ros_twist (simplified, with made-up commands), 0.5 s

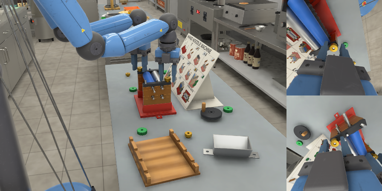R 556 -130 159, 0 1 -100, -80 60 1, 40. L 498 41 157, -1 0 -100, -62 78 0, 40. Base. Camera 64 -1124 600, 32 85 -42, 93 -37 -4

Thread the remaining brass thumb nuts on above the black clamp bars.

right_twist: {linear: {x: 0.000, y: -0.001, z: 0.023}, angular: {x: 0.00, y: 0.00, z: 0.02}}
right_gripper: {position: 0.040}
left_twist: {linear: {x: 0.001, y: 0.001, z: 0.024}, angular: {x: 0.01, y: -0.01, z: 0.02}}
left_gripper: {position: 0.040}
cmd_vel: {linear: {x: 0.000, y: 0.000}, angular: {z: 0.000}}
